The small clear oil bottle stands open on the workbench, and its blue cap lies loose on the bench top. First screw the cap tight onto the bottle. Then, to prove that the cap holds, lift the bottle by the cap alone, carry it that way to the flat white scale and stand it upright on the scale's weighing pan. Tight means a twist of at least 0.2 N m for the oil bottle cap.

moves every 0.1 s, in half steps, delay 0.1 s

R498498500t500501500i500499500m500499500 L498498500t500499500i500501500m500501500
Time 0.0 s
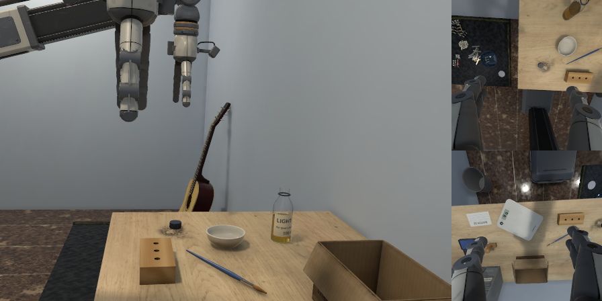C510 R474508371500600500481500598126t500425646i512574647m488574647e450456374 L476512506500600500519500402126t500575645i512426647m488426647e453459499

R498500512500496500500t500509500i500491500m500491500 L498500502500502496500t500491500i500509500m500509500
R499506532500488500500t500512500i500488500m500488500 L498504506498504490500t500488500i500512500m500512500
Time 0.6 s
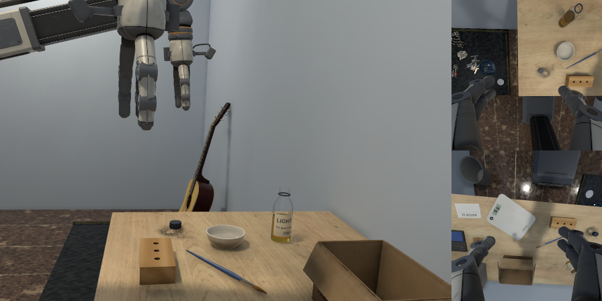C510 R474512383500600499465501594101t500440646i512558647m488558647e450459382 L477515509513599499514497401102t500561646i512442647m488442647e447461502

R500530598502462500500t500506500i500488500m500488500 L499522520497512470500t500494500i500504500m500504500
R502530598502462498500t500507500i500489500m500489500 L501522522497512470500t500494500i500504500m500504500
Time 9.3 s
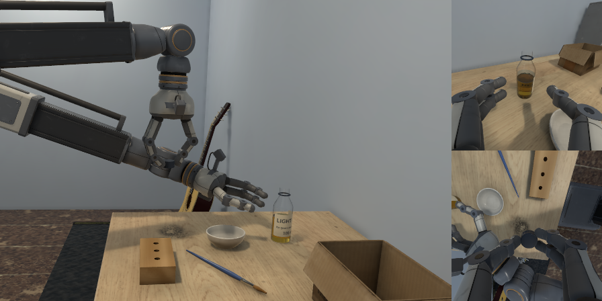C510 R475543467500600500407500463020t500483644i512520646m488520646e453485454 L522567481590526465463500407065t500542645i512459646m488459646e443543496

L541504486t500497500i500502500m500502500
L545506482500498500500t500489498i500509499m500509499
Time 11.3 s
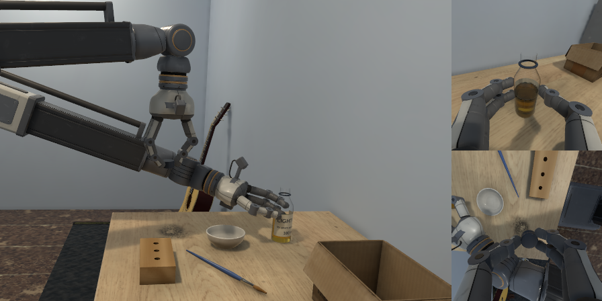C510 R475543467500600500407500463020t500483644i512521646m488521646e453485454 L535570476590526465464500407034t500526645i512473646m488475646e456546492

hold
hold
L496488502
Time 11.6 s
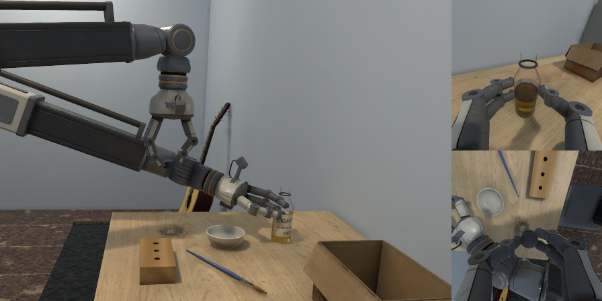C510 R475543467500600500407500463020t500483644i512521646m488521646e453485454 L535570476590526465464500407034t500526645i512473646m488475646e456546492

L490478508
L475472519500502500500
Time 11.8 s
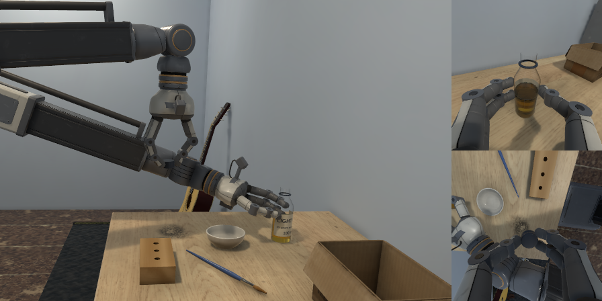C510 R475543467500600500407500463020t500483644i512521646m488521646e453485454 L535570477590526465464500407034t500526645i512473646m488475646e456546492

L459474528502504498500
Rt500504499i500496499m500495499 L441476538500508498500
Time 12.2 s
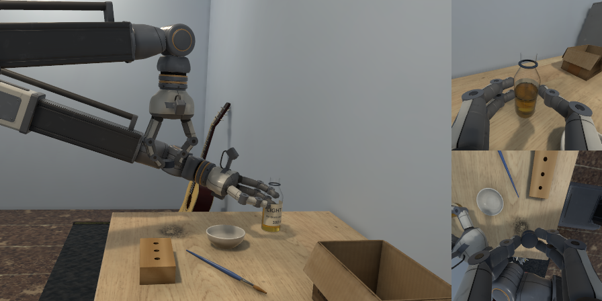C510 R475543467500600500407500463020t500483644i512521646m488521646e453485454 L527565482589526463462500408034t500526645i512473646m488475646e449542498

L415488533500516500500
L411492523500514500500
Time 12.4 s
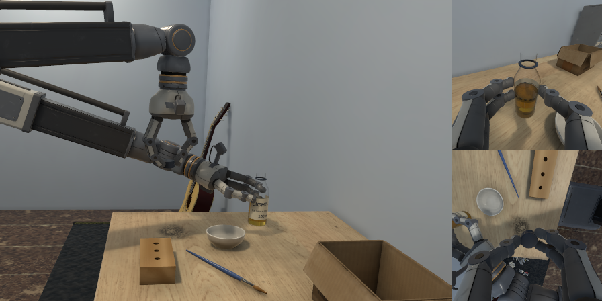C510 R475543467500600500407500463020t500483644i512520646m488520646e453485454 L520564486587526459457500410034t500526645i512473646m488475646e443540503

L409494513500514500500
L408496498500516500500
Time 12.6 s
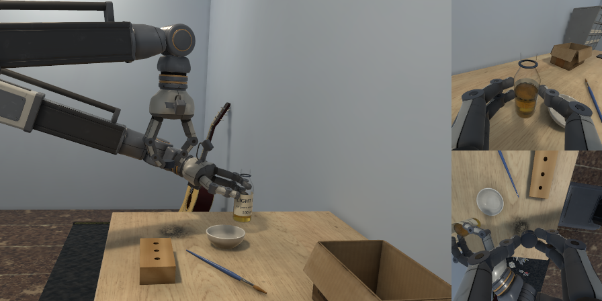C510 R475543467500600500407500463020t500483644i512520646m488520646e453485454 L511563488585526454453500412034t500526645i512473646m488475646e436540507

L408498488500516500500
L413502475500516500500
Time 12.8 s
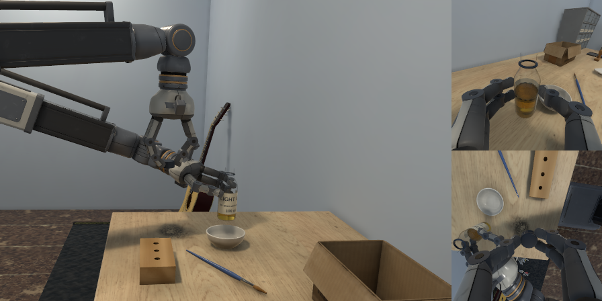C510 R475543467500600500407500463020t500483644i512520646m488520646e453485454 L501563489583526450448500414034t500526645i512473646m488475646e429539509

L417504465500514500500
R498500500502500498500 L422506451500514500500
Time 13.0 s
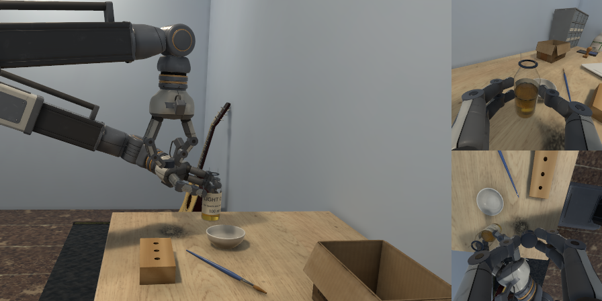C510 R475543467500600500407500463020t500483644i512520646m488520646e453485454 L493564487580526446444500417034t500526645i512473646m488475646e422539509

R498506500502500496500 L428506443500514500500
R498510500502500494500 L442510444500514500500
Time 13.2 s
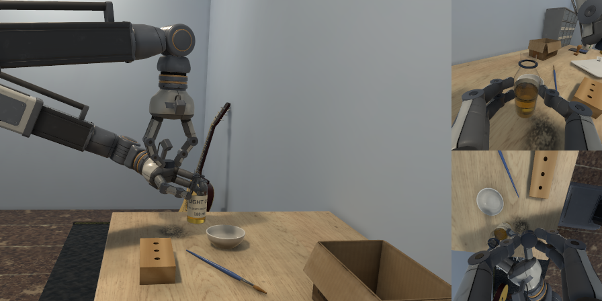C510 R475544467500600500407500463020t500483644i512520646m488520646e453485454 L485564482578526442440500420034t500526645i512473646m488475646e416539507

R498512500 L456510448500512500500
R498514502502502494500 L468510459
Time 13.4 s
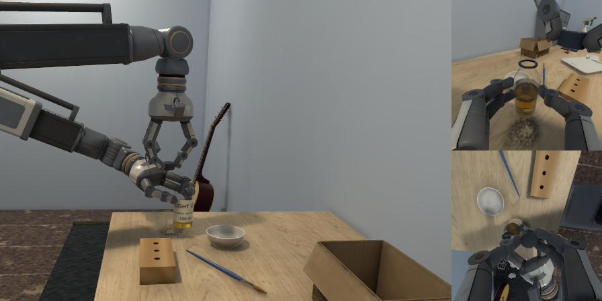C510 R475545467502600501407502463020t500483644i512520646m488520646e452486453 L478566476575526439437500423034t500526645i512473646m488475646e411540504

R498514502502502494500 L475510465
R498512502502500494500 L485508475
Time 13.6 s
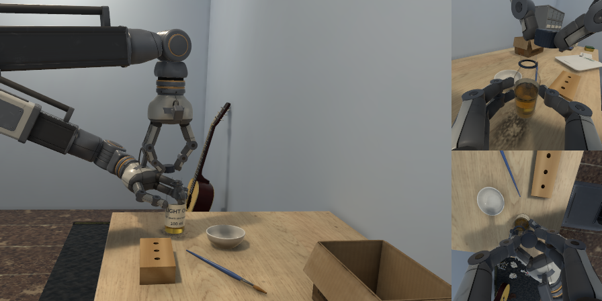C510 R475547467503600501407504464020t500483644i512520646m488520646e451487453 L475567472573526437435500424034t500526645i512473646m488475646e409541501

R498508500502500496500 L493508486
L496504494i500517495
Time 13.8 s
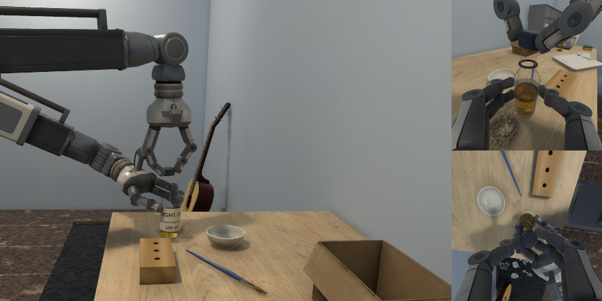C510 R475548468505600502407506464020t500483644i512520646m488520646e450489453 L473568469573526437434500424034t500526645i512473646m488475646e407542499

R498500498
hold
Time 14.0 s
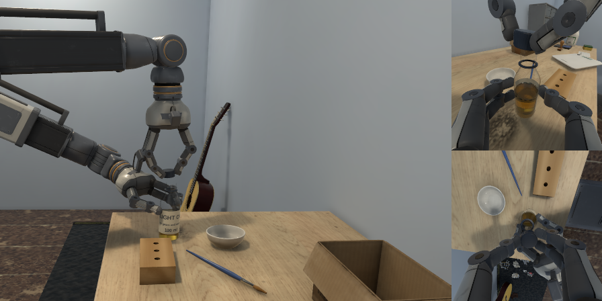C510 R475549468506600503407507464020t500483644i512520646m488520646e449489453 L473569468573526437434500424034t500526645i512473646m488475646e407542498

hold
hold
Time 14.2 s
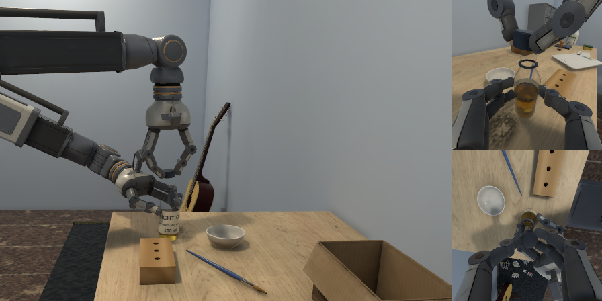C510 R475549468506600503407507464020t500483644i512520646m488520646e449489453 L473569468573526437434500424034t500526645i512473646m488475646e407542498

R500498498
R502502496 L498500500
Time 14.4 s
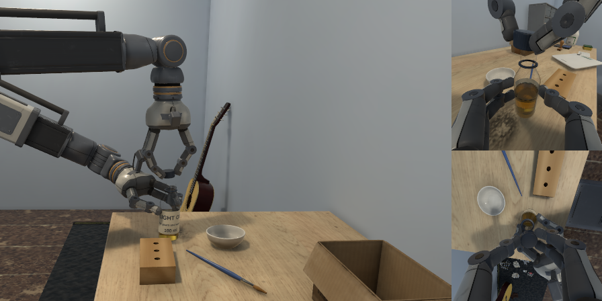C510 R475549468506600503407507464020t500483644i512520646m488520646e449489453 L473569468573526437434500425034t500526645i512473646m488475646e407542498

R502506492 L498502500
R502508492 L498504500
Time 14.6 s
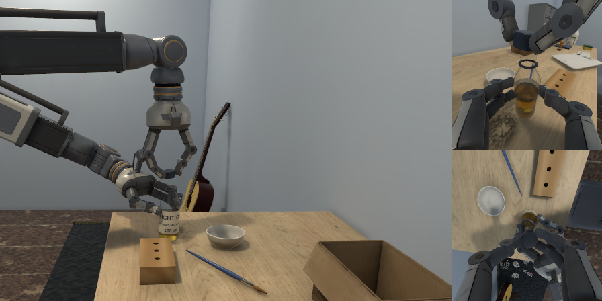C510 R475549467506600503407507464020t500483644i512520646m488520646e449490452 L473569468573526437434500425034t500526645i512473646m488475646e407542498

R502506492 L498502500
R502504494 L498502500
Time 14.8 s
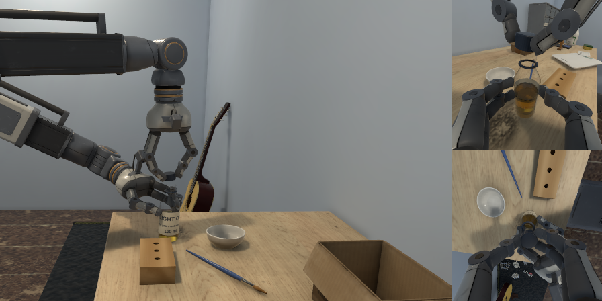C510 R475550466506600503407507464020t500483644i512520646m488520646e450491452 L473570468573526437434500425034t500526645i512473646m488475646e407543498

R502502496 L500502498
L500504498
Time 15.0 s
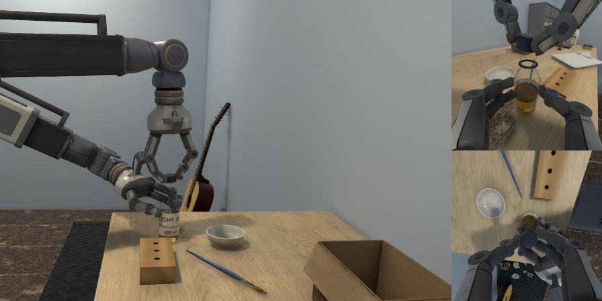C510 R476551466506600503407507464020t500483644i512520646m488520646e450491451 L473570468573526437434500425034t500526645i512473646m488475646e407543498

R498496500 L498496500
L498496500
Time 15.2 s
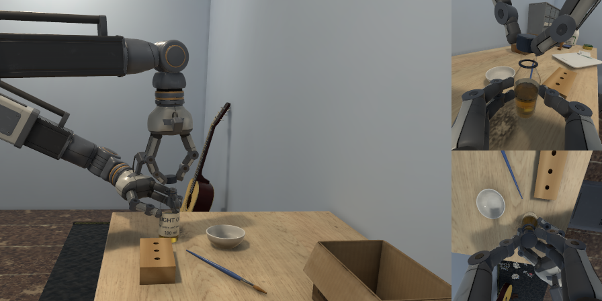C510 R476551466506600503407507464020t500483644i512520646m488520646e450492451 L473570468573526437434500425034t500526645i512473646m488475646e407544498

hold
hold
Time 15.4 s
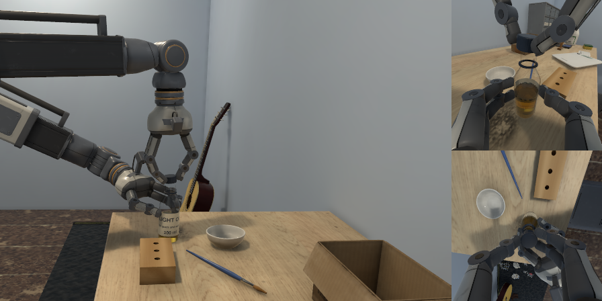C510 R476551466506600503407507464020t500483644i512520646m488520646e450491451 L473570468573526437434500425034t500526645i512473646m488475646e407543498

hold
hold
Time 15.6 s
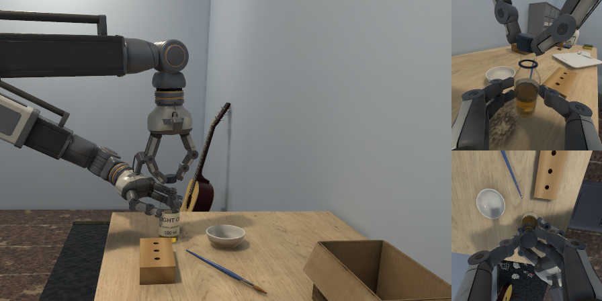C510 R476551466506600503407507464020t500483644i512520646m488520646e450491451 L473570468573526437434500425034t500526645i512473646m488475646e407543498

R498498498t500506498i500495498
R498502496t500510496i500492497m500492497
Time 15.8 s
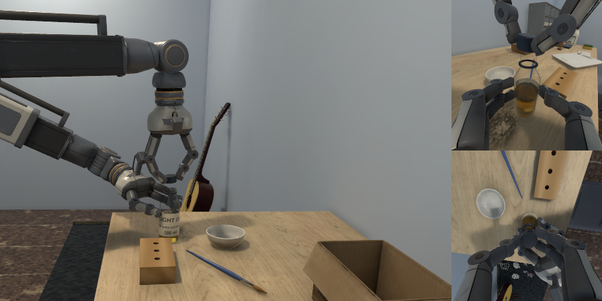C510 R476551466506600503407507464020t500483644i512520646m488520646e450491451 L473570468573526437434500425034t500526645i512473646m488475646e407543498

R500506492t500511496i500491497m500491497
R500506492t500511496
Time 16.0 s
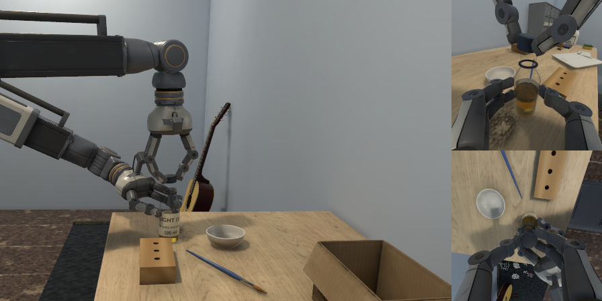C510 R476551466506600503407507464019t500483644i512519646m488520646e450492451 L473570468573526437434500425034t500526645i512473646m488475646e407543498

R500504496i500492498
R500502500
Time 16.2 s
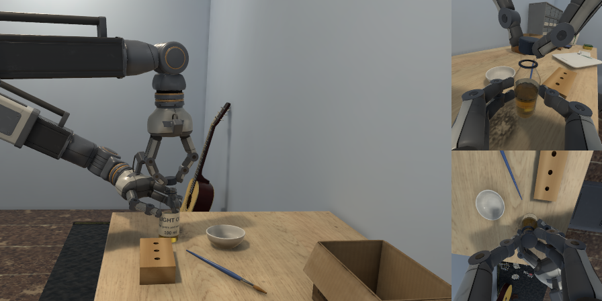C510 R476552465506600503407507464018t500484644i512519646m488520646e450492450 L473570468573526437434500425034t500526645i512473646m488475646e407543498

R502500500
R504500500
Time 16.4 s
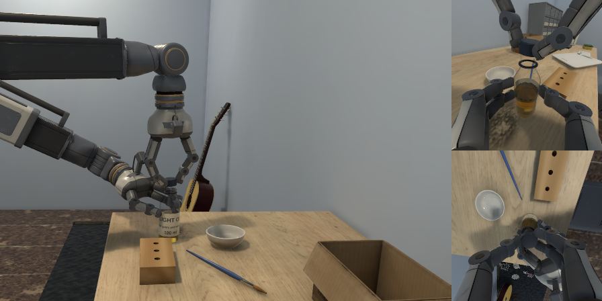C510 R476553465506600503407507464018t500484644i512519646m488520646e450493450 L473570468573526437434500425034t500526645i512473646m488475646e407543498

R502502500498500504500
R500504500498500506500
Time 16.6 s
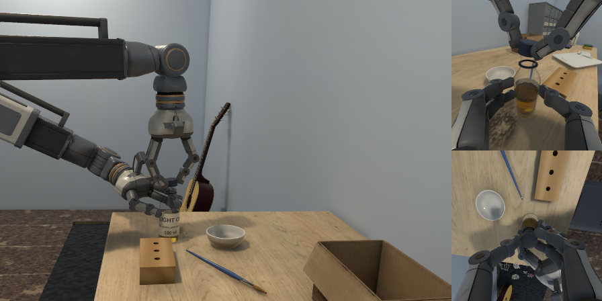C510 R477553465506600503407507464018t500484644i512519646m488520646e451493451 L473570468573526437434500425034t500526645i512473646m488475646e407543498

R500506500496500510500
R498504498496500510500
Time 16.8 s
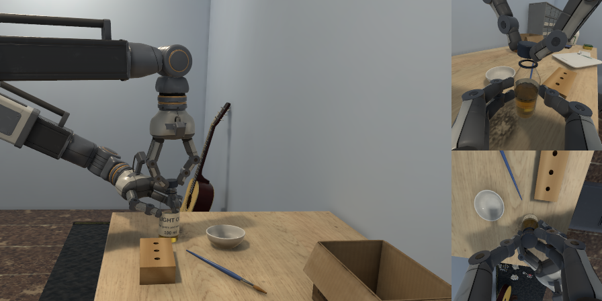C510 R477554465504600502407504464018t500484644i512519646m488520646e452493451 L473570468573526437434500425034t500526645i512473646m488475646e407543498

hold
R498498500
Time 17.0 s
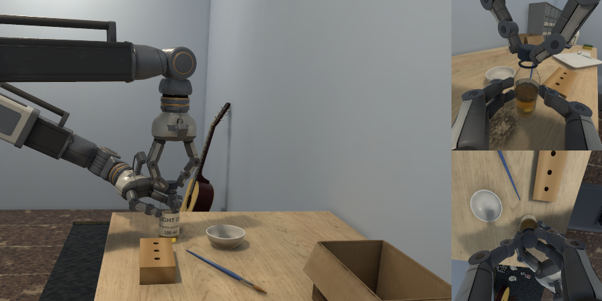C510 R477555465500600500407500464018t500484644i512519646m488520646e454494452 L473570468573526437434500424034t500526645i512473646m488475646e407543498

hold
hold
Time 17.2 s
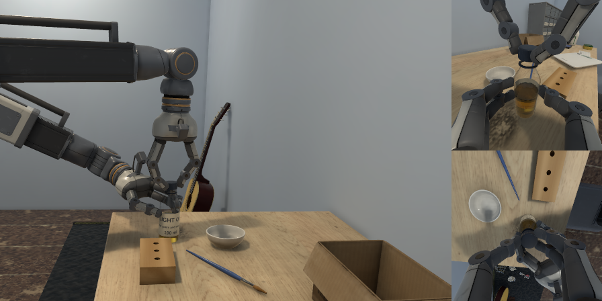C510 R477555465500600500407500464018t500484644i512519646m488520646e455494452 L473570468573526437434500425034t500526645i512473646m488475646e407543498

hold
hold
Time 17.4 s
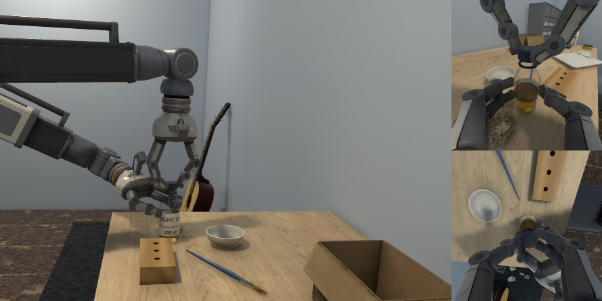C510 R477555465500600500407500464018t500484644i512519646m488520646e455494453 L473570468573526437434500425034t500526645i512473646m488475646e407543498

R498498498500510500500t500516493i500487496m500486496
R498498498500534500500t500526487i500479492m500479492
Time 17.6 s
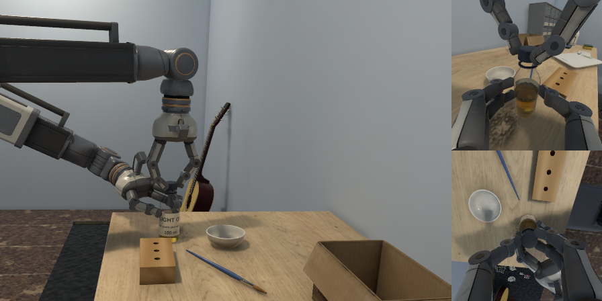C510 R477555465500600500407500464018t500484644i512519646m488520646e455494453 L473570468573526437434500425034t500526645i512473646m488475646e407543498

R498500496500564500500t500527485i500478491m500477490
R498502496500592500500t500528485i500478491m500477490
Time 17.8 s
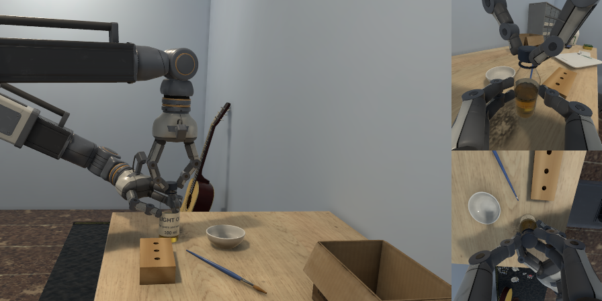C510 R477555465500600500404500473017t500484644i512519646m488519646e455494452 L473570468573526437434500425034t500526645i512473646m488475646e407543498

R498502496500608500500
R498502496500614500500
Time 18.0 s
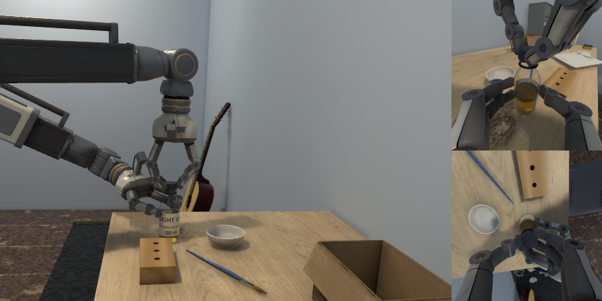C510 R477555465500600500400500502016t500485644i512518646m488519646e455495452 L473570468573526437434500425034t500526645i512473646m488475646e407543498

R498502496500614500500
R498500496500614500500
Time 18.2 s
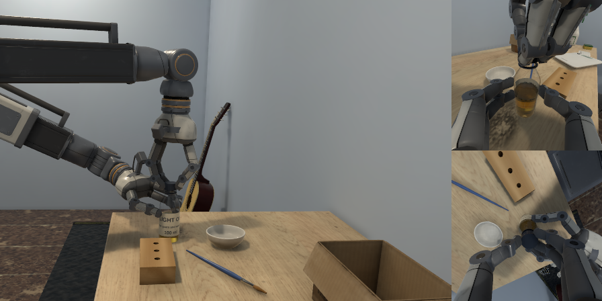C510 R477555464500600500408500540016t500485644i512518646m488519646e455495452 L473570468573526437434500425034t500526645i512473646m488475646e407543498

R496500498500614500500
R496500498498616500500
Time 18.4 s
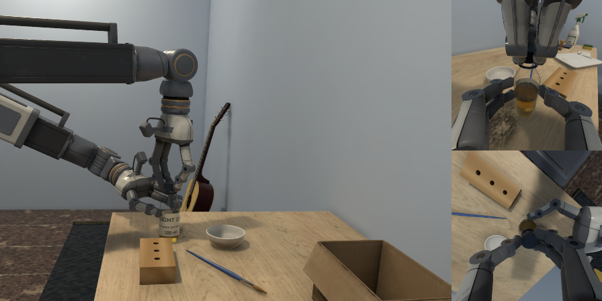C510 R477555464500600500430499572016t500485644i512518646m488519646e455495451 L473570468573526437434500425034t500525645i512473646m488475646e407543498

R496500500498616500500
R496500500500616500500 Lt500481494i500518494
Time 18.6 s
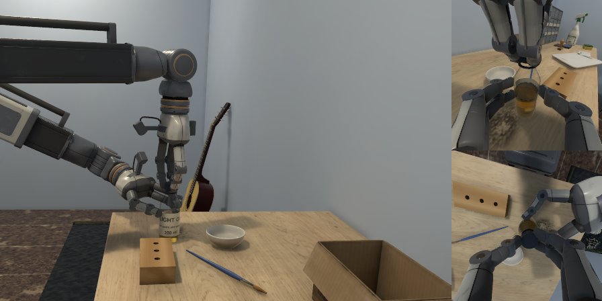C510 R476555464500600500464500593016t500485644i512518646m488519646e454495451 L473570468573526437434500425034t500525645i512473646m488475646e407543498

R496500500500614500500
R496500500500614500500 L498498498
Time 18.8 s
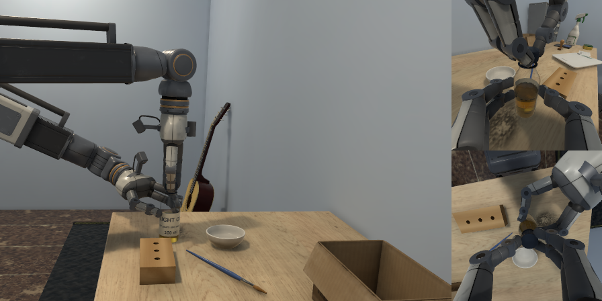C510 R476555464500600500503500600016t500485644i512518646m488519646e454495451 L473570468573526437434500425034t500525645i512473646m488475646e407543498

R496500502500616500500
R496500502500616500500
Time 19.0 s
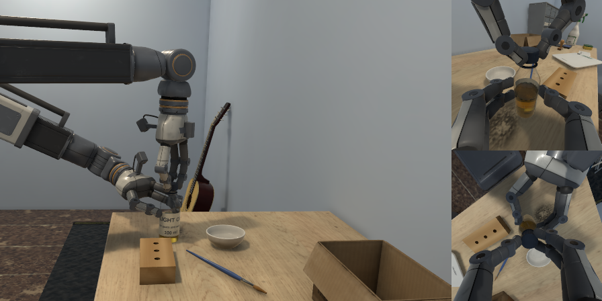C510 R476556464500600500540500591016t500485644i512518646m488519646e453495451 L473570468573526437434500425034t500525645i512473646m488475646e407543498

R498500502500616500500
R498500502500614500500
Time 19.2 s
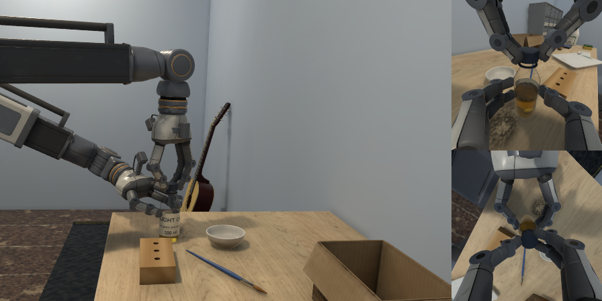C510 R475556464500600500573500568016t500485644i512518646m488519646e453495451 L473570468573526437434500425034t500525645i512473646m488475646e407543498

R498500502500614500500
R498500504500616502500
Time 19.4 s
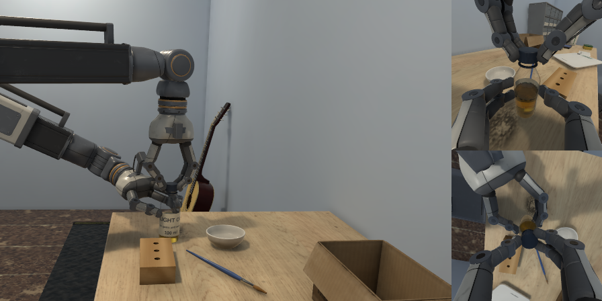C510 R475556464500600500594500535016t500485644i512518646m488519646e453495451 L473570468573526437434500425034t500525645i512473646m488475646e407543498

R500500504500616502500
R500500502500610500500
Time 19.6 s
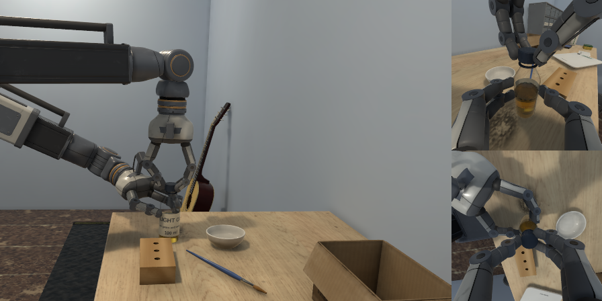C510 R475556465500600500600500496016t500485644i512518646m488519646e453495452 L473570468573526437434500425034t500526645i512473646m488475646e407543498

R500500502500598500500
R500500502500580500500
